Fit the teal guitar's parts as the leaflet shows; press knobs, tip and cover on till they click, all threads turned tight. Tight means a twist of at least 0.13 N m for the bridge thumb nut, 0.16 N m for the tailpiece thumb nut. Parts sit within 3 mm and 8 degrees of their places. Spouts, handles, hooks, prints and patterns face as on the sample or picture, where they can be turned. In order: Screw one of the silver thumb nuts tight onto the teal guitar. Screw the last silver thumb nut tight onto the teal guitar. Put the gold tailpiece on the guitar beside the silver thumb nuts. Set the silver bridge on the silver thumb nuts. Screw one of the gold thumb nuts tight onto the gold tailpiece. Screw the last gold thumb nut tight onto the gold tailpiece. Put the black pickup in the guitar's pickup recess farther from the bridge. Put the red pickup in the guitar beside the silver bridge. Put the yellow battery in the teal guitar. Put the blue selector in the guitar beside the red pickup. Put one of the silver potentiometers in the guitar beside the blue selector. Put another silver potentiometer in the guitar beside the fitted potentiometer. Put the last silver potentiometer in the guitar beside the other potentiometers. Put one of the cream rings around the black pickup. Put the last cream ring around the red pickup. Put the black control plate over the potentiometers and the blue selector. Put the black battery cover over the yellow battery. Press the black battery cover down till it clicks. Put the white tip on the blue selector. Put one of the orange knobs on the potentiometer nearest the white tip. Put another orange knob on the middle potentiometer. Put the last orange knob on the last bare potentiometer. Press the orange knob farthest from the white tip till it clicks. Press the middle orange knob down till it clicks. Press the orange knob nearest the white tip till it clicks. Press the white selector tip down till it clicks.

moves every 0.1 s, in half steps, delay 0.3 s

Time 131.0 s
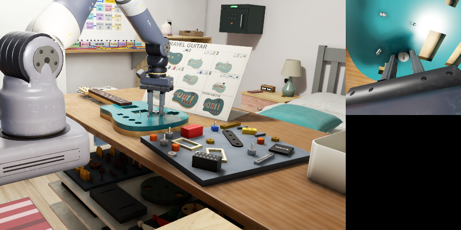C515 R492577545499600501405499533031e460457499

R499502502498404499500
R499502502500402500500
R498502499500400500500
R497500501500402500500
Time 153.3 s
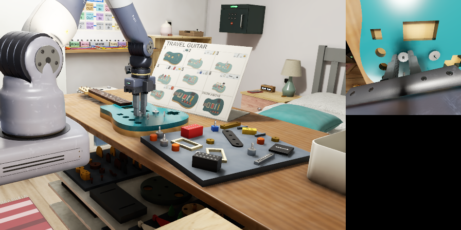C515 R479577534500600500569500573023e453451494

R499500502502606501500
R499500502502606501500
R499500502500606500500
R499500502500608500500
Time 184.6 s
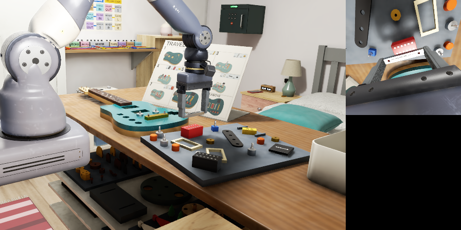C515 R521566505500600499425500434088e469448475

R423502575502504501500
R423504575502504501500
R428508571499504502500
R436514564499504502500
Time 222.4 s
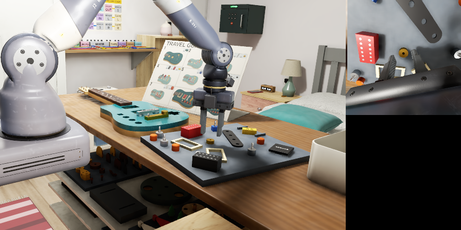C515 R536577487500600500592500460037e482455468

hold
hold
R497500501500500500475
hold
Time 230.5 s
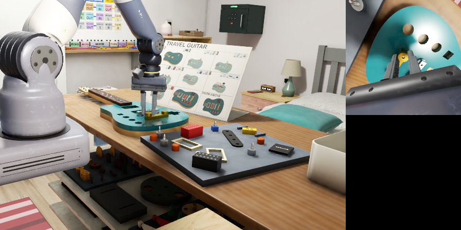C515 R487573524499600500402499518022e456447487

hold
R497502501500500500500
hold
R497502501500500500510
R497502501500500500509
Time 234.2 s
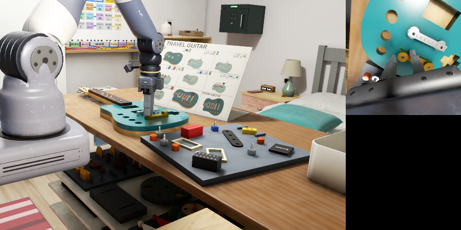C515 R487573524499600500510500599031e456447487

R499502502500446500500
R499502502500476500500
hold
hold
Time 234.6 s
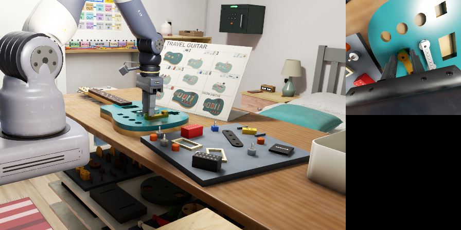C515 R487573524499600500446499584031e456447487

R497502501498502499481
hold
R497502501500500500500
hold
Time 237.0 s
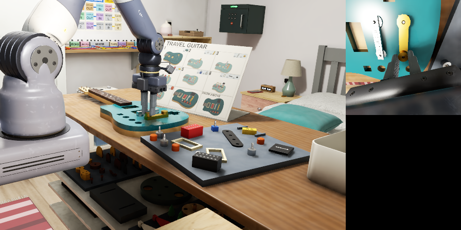C515 R487573524499600500575501434022e456447487

R499502502500606500500
R499502502500608500500
R499502502500606500500
R499502502500606500500
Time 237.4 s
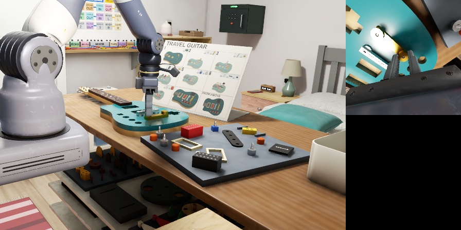C515 R487573524499600500503500400022e456447487

R499502502500606500500
R499502502500606500500
R500502500500608500500
R500502500500608500500
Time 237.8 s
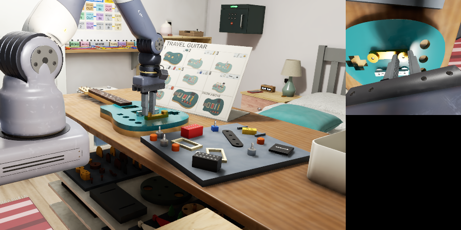C515 R487573524499600500430500429022e456447487

R500502500500604500500
R499502502500588500500
R499502502500568500500
R499502502500538500500
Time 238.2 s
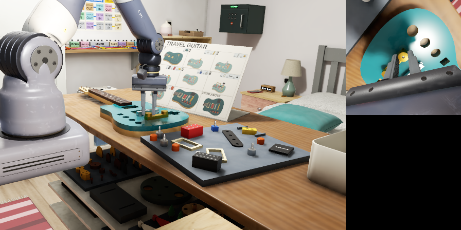C515 R487573524499600500400499502022e456447487

hold
hold
hold
R499502502500500500510
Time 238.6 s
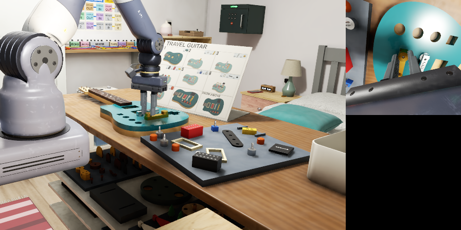C515 R487573524499600500410500543022e456447487

R499502502500500500509
hold
hold
R497502501500484500500
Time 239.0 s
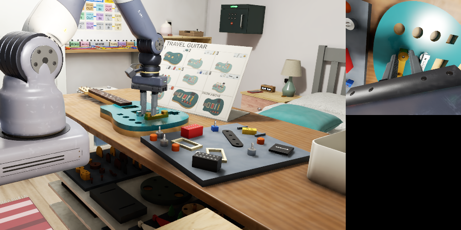C515 R487573524500600500410500543031e456447487

R497502501500458500500
R497502501500432500500
R497502501500412500500
R497502501500398500500
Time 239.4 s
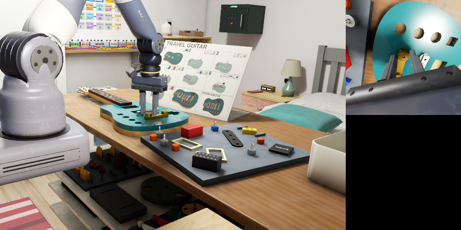C515 R487573524499600500406499534031e456447487

R497502501500394500500
R497502501500394500500
R497502501500392500500
R497502501501394498500
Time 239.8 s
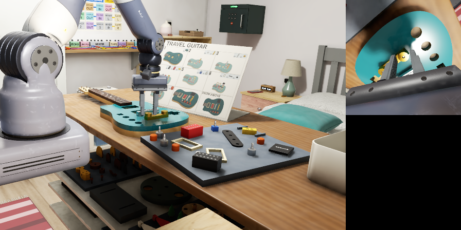C515 R487573524499600500406499467031e456447487

R499502502501394498500
R499502502498394499500
R498502499498392499500
R497502501500394500500
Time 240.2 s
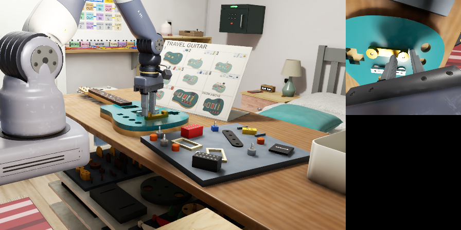C515 R487574524500600501459500409031e456447487

R497502501500394500500
R499502502500394500500
R499502502500394500500
R497502501498392499500
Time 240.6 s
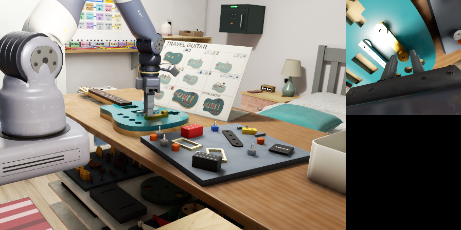C515 R487574524500600500539500408031e456447487

R497502501498392499500
R497502501500394500500
R500502500500394500500
R499500502500396500500
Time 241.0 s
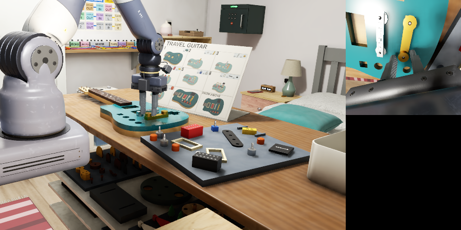C515 R487574524500600500593500464031e456447487

R497500501500396500500
R497502501500392500500
R497502501500392500500
R499502502500394500500
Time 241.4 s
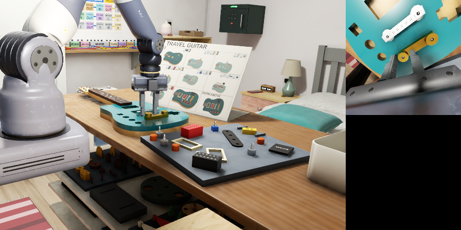C515 R487573524499600500591501542031e456447487

R499502502501396498500
R497502501501396498500
R497502501498392499500
R497502501498404499500
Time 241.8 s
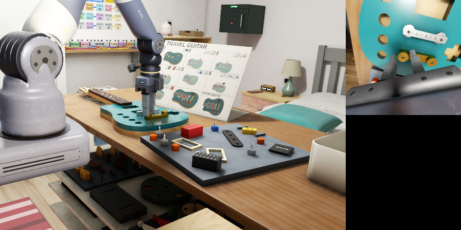C515 R487573524499600500531500595031e456447487

R497502501500420500500
R497502501500446500500
R499502502500476500500
hold
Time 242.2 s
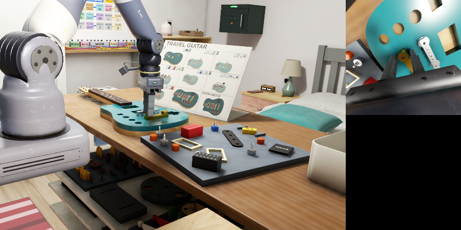C515 R487574524500600500458500591031e456447487

hold
hold
hold
R497502501500500500481
hold
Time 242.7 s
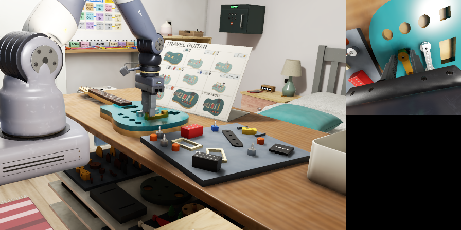C515 R487574524499600500443500582031e456447487

hold
hold
R497502501500504500500
R497502501500528500500
R497502501500554500500
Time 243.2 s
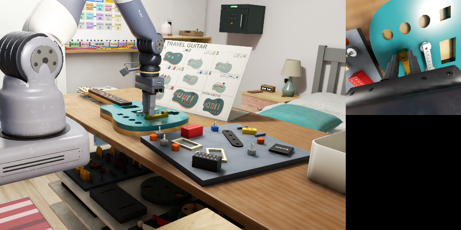C515 R487574524499600500443500582023e456447487

R497502501500580500500
R497502501500598500500
R497502501500604500500
R497502501500606500500
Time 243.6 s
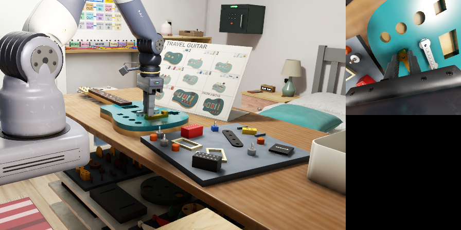C515 R487574524499600500461500592022e456447487

R497502501500608500500
R497502501500606500500
R497502501500606500500
R499502502500606500500
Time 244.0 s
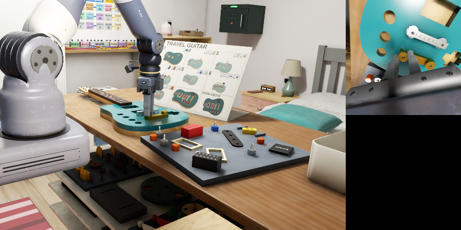C515 R487574524499600500537500593022e456447487

R499502502500606500500
R499502502500606500500
R499502502500606500500
R499502502500608500500
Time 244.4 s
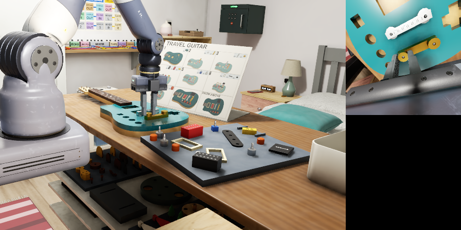C515 R487574524499600500593501538022e456447487

R499502502500606500500
R499502502500604500500
R499502502500604500500
R499502502500606500500
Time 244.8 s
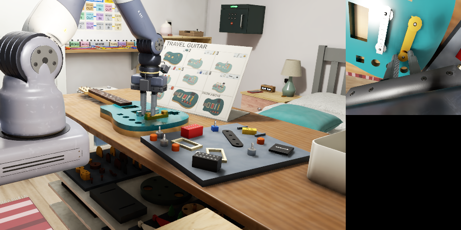C515 R487574524500600500591500459022e456447487

R499502502500606500500
R499502502500606500500
R499502502500604500500
R499502502500608500500
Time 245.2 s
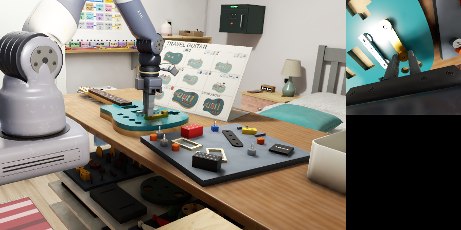C515 R487574524500600500534500406022e456447487

R499502502500608500500
R500502500500608500500
R500502500501606498500
R500502500501606498500
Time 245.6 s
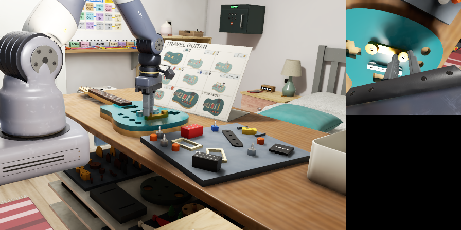C515 R487574524499600500456500410022e456448487

R500502500500608500500
R500502500500602500500
R500502500501588498500
R498502499500568500500
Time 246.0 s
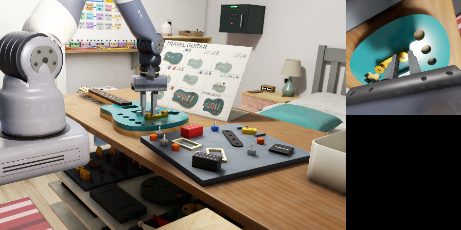C515 R487574524499600500404499471022e456448487

R497502501500540500500
hold
hold
R498502499498502499523
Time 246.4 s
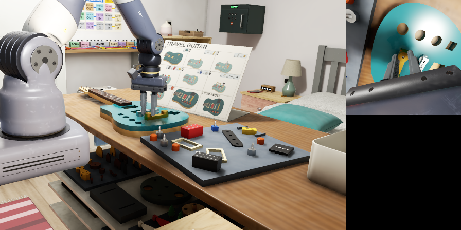C515 R487574524499600500407499536022e456447487

hold
R499502502
hold
hold
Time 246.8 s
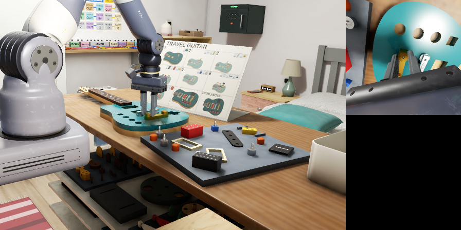C515 R487574524499600500409499541027e456447487

hold
R497498501
R497488501
R500476496
R513468471
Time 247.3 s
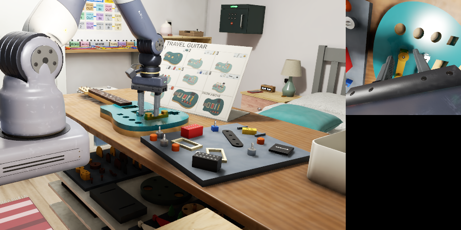C515 R487574524500600500409500541045e456448487

R527468442
R537480418500502500500
R545492408
R547498403
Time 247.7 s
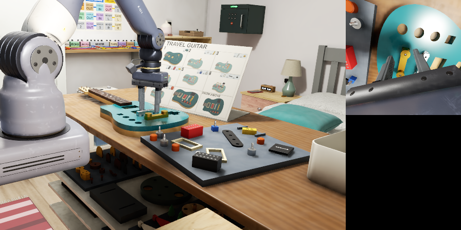C515 R488569522500600500409500541045e455445483

R545500404
R546502402498502499500
R547502403
R547502403
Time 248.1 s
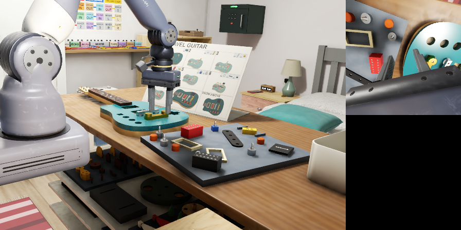C515 R498566502499600501409499542045e457441472

R547502400
R546502402498502499500
R547502403
R547504403
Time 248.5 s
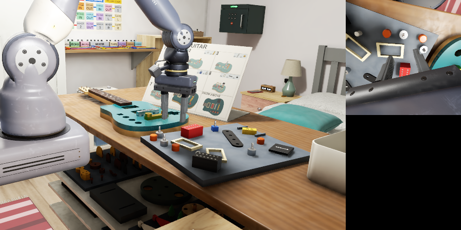C515 R509566480499600501410499543045e461440461

R547508405
R543518412
R536528424498502499500
R522532453
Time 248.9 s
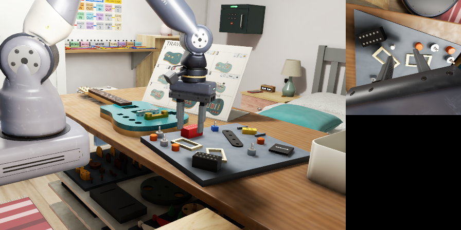C515 R520566459499600501410499544045e467441452

R510530480
hold
R499506502
hold
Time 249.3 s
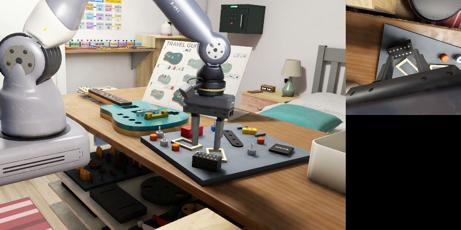C515 R528571443499600500410499544045e474446444

hold
R499504502500500500532
R499506502
R499512502
R500520500500502500500
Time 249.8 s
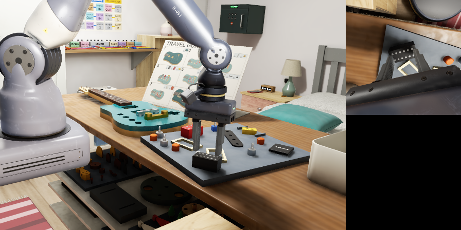C515 R528573442500600500410500544045e476447444

R500524500
R499520502
R498512504
hold
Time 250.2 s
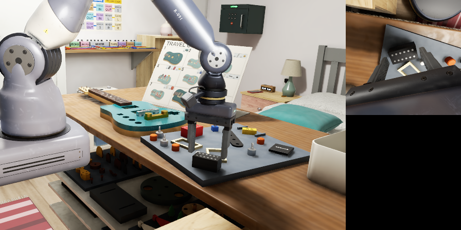C515 R529575442500600500411500545077e478448444

hold
hold
R497500501500500500479
hold
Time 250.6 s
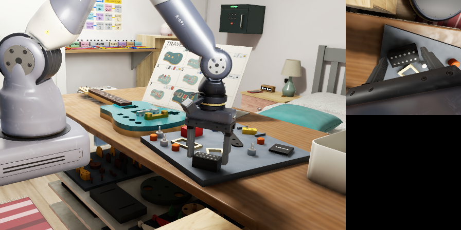C515 R529578442500600500411499545077e480450444

hold
hold
hold
hold
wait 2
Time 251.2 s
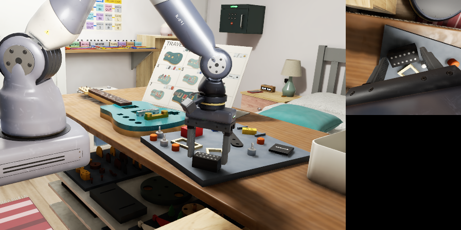C515 R529578442499600500411499545070e480450444

R499496502
R499484502500500500492
R495464506500498500500
R488442519500496500500
R479438541500490500500
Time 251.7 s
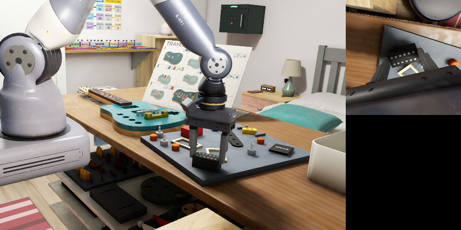C515 R529577442499600500411499545063e479449444

R468450567500482500500
R458468586500478500500
R453486593500478500500
R451496596500476500500
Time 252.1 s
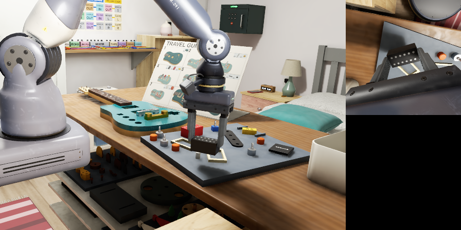C515 R527566446499600500409499541063e471443446

R453500595500474500500
R453502597502474501500
R453502597502476501500
R453502595502478501500
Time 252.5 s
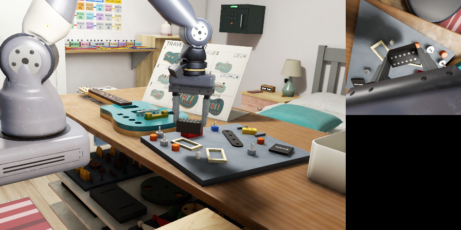C515 R517562465500600500403500525063e462439454

R453502597500476500500
R453504597500476500500
R453504597502476501500
R453502597502476501500
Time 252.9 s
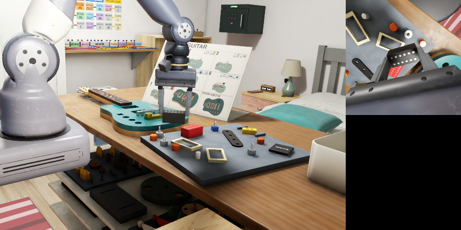C515 R506562486500600500400500506063e457439463

R453502597502474501500
R451502596500474500500
R453502595500476500500
R453502595502476501500
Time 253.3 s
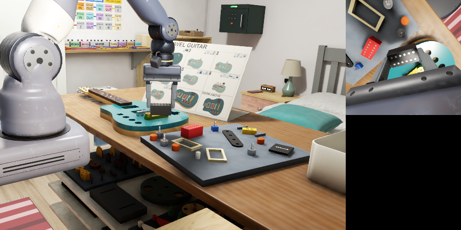C515 R496562507500600500401500488063e454440472

R453504597502476501500
R452502594502476501500
R453502593500476500500
R453506595500476500500
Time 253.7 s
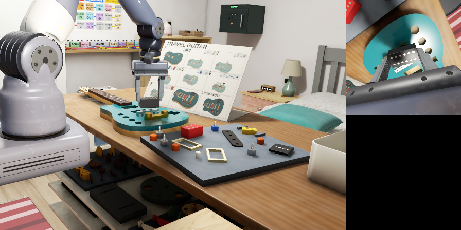C515 R486562527500600499405500469063e451443482

R454510593500476500500
R456520585502478501500
R463536573502482501500
R474542550500488500500
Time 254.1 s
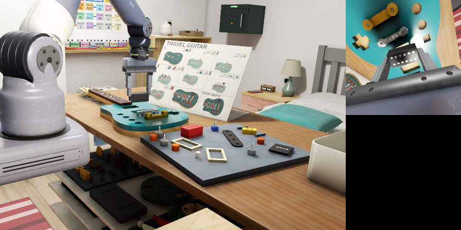C515 R475562548500600499412499452063e447448494

R488534523501494498500
R495522506
hold
R497504501
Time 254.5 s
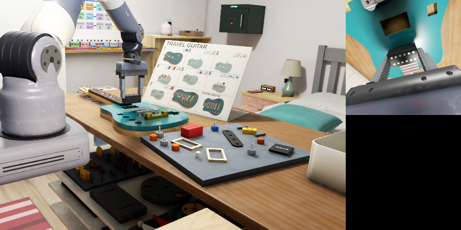C515 R467569563500600499420499440063e445457505

hold
hold
hold
hold
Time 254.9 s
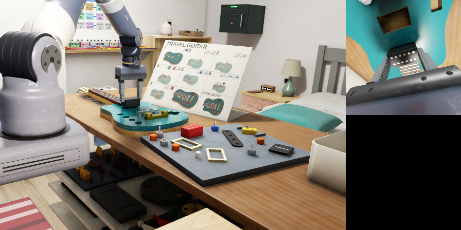C515 R467572564500600500420500440063e445458507

R500502500
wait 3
R496502500
R494504499
R494506499
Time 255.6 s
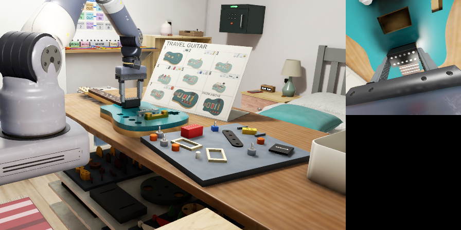C515 R467572564500600500420500440063e445458507

R497506501
R499508502
R499512502
R497516501
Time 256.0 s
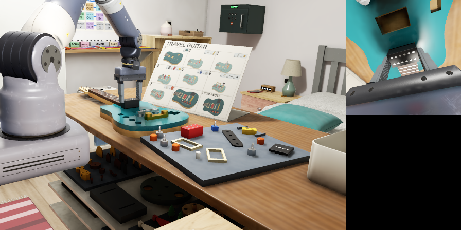C515 R467572564500600500420500440063e445458507

R497516501
R497514501
R497512501
R497508501
